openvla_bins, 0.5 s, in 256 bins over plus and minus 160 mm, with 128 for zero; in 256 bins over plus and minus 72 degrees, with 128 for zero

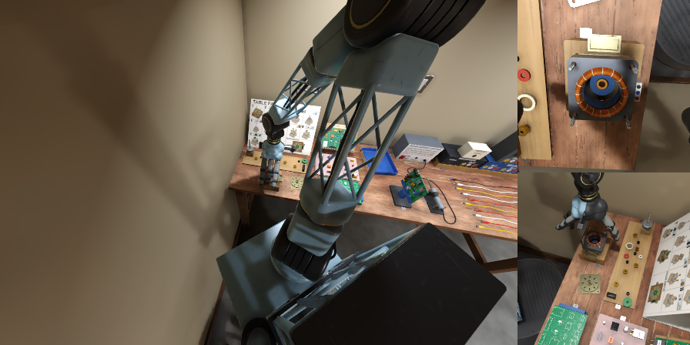R 65 -32 888, 0 60 80, -20 78 -59, 152, tips 0 -91 177, 30 125 157, 0 88 179, -30 120 161. Base. Camera 836, 0 -60 -80

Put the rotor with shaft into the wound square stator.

111 102 143 128 127 131 201 128 139 127 128 128 128 128 114 128 128 128 128 128 128 128
